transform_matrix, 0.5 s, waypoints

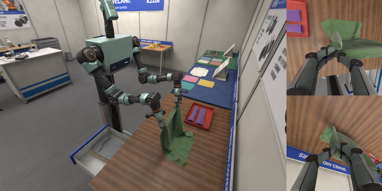R 587 -143 1077, 23 17 -96, -63 78 -1, 0, tips 0 -6 146, 12 5 147, -12 5 147. L 588 133 1078, 23 -20 -95, -1 -98 20, 0, tips 0 6 146, 12 -6 146, -12 -8 148. Base. Camera 830 -706 1716, -48 69 -55, 83 56 -2
right matrix: -0.746 -0.625 0.228 0.587 -0.603 0.780 0.165 -0.143 -0.281 -0.015 -0.960 1.077; gripper: 0.000; thumb: 0.000 -0.006 0.146; index: 0.012 0.005 0.147; middle: -0.012 0.005 0.147
left matrix: 0.973 -0.006 0.231 0.588 0.041 -0.979 -0.199 0.133 0.228 0.204 -0.952 1.078; gripper: 0.000; thumb: 0.000 0.006 0.146; index: 0.012 -0.006 0.146; middle: -0.012 -0.008 0.148
base: 0.000 0.000 0.000

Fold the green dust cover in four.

right matrix: -0.752 -0.625 0.210 0.572 -0.592 0.780 0.202 -0.143 -0.290 0.027 -0.957 1.061; thumb: 0.000 0.022 0.129; index: 0.012 -0.015 0.136; middle: -0.012 -0.016 0.136
left matrix: 0.978 -0.008 0.210 0.572 0.043 -0.971 -0.236 0.134 0.206 0.240 -0.949 1.061; thumb: 0.000 -0.023 0.129; index: 0.012 0.013 0.136; middle: -0.012 0.015 0.136
